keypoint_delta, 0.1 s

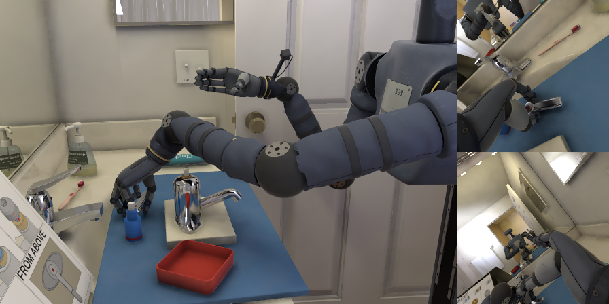R -31 163 1097, -60 5 -80, -77 -31 56, 96, tips 15 -12 123, 21 106 124, 4 106 125, -13 107 122, -28 104 102. L -217 424 891, 0 100 0, 99 0 17, 21, tips 13 -29 123, 24 -61 124, 8 -69 125, -10 -43 56, -22 -42 51. Base. Camera 453, 0 31 95, 100 1 0

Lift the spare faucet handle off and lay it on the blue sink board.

R499500500 L500502500486500498515500503t503484495i499506498m499509497r500500500l500500500 B500500500
